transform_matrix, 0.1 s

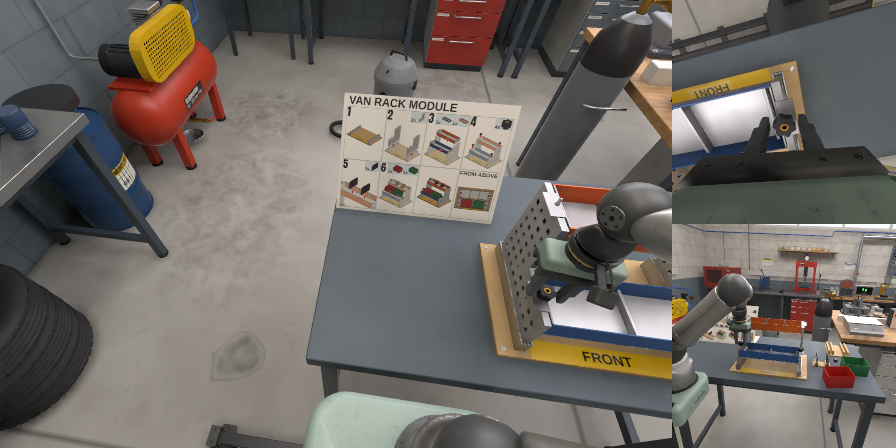R 335 -179 139, 0 0 -100, 14 99 1, 40. Base. Camera 7 161 682, 62 9 -78, 14 -99 0
matrix: -0.990 0.139 0.004 0.335 0.139 0.990 0.005 -0.179 -0.004 0.005 -1.000 0.139; gripper: 0.040
base: 0.000 0.000 0.000

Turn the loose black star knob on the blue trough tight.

matrix: -0.945 -0.326 0.005 0.335 -0.326 0.945 -0.002 -0.179 -0.004 -0.003 -1.000 0.139
